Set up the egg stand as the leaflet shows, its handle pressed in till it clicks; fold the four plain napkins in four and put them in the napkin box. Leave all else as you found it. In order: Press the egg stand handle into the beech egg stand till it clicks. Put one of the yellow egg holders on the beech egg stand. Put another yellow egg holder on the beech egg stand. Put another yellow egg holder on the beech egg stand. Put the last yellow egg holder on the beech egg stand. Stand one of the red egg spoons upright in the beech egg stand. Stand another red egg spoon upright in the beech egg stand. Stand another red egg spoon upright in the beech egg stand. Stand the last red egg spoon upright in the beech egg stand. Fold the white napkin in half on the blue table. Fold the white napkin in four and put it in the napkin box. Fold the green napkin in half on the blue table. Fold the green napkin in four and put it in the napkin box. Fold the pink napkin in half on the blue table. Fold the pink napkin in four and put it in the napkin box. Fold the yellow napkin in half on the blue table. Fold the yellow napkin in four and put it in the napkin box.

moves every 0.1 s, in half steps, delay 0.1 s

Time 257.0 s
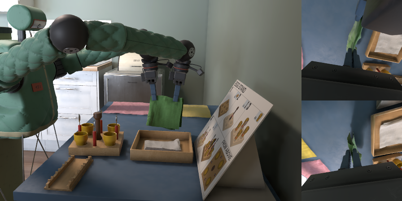C512 R531569551486599503491502400008e436499475 L508569554514599496491498400003e486502680

R502508462 L500506463497500499500e509518458
R499506462 L500506463
R498504462502500499500 L498506462
R496504463 L495506462
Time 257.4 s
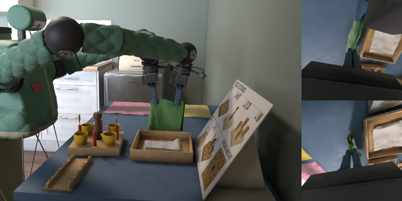C512 R531571542486599503490502400008e433501470 L509571545514599495491497400003e487504672

R495502462502500499500e494514485 L495504462497500499500
R495502462502500499500 L495502462
R494502464502500499500 L494502464
R494504464503500501500 L494502464
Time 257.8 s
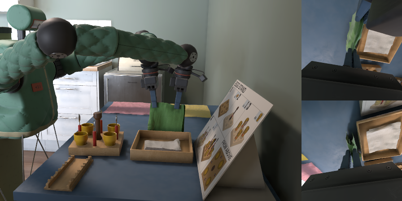C512 R530573534487599505491504401008e429502465 L508573537514599495491496400003e488505664

R494506464503500501500 L493504463e503516455
R494508464504500500500 L494508464e502516458
R494508464506500499500 L494510464498500501500e502518458
R496510468506500499500 L495510466
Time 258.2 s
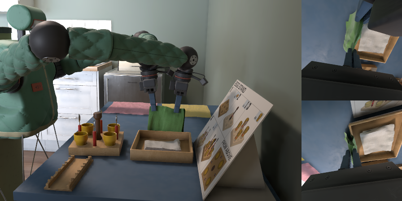C512 R529575526487599508490507401008e426505459 L507575528514599494491496400003e488506656

R496512468506500499500 L495512466
R494514469506500499500 L495514466
R495514466506500499500 L493516467
R494516469506500499500 L494516469
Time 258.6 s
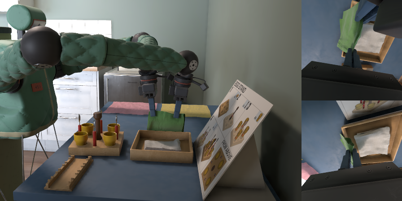C512 R529578518487598513491512401008e422509454 L506578520514599494491495401003e488509648

R495518471506500499500 L495518471
R496520472506500499500 L496520472
R496522472508500498500e499528489 L495524473502500499500e497522456
R495524473509500500500 L495524473
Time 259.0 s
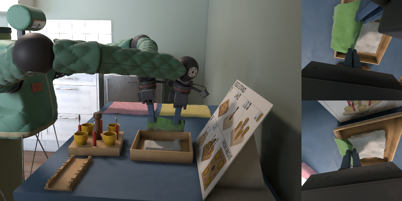C512 R528583511488598518491517402008e419513449 L506583514514599494491495400003e487512641

R495522473509500500500 L495522471504500498500
R496522472508500498500 L495522471
R496520472508500498500 L495520473504500498500
R495520471509500500500 L495520473504500500500
